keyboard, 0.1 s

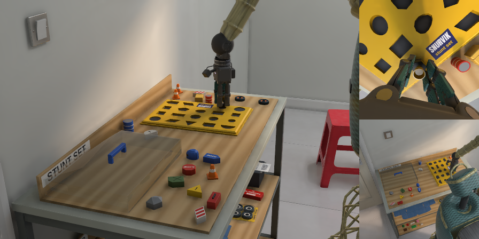R 151 658 1787, 0 100 0, -17 0 99, 29. Camera 1512, -1 38 92, 100 3 0

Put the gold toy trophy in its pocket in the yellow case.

> f2 x9
